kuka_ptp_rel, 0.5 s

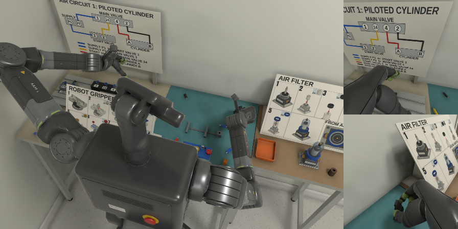R joints 23 20 -22 88 -9 -56 104, 619 -244 85, 63 37 -68, 51 -86 0, 6, tips 15 31 124, 16 60 126, 7 45 63, -10 42 56, -22 41 51. L joints -41 124 21 111 48 -24 125, 532 303 270, 29 -51 -81, -87 -50 0, 96, tips 15 12 123, 21 -106 124, 4 -106 125, -13 -107 122, -28 -104 102. Torso joints 380. Base. Camera -355 -198 1159, 61 19 -77, 30 -95 0

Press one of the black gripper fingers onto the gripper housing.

R: PTP_REL {A1 -8.70, A2 12.05, A3 -2.40, A4 25.00, A5 18.15, A6 -3.37, A7 -10.61}
R: GRIP(0.0)
L: PTP_REL {A1 -0.25, A2 0.08, A3 0.11, A4 -0.17, A5 -0.04, A6 0.08, A7 0.06}
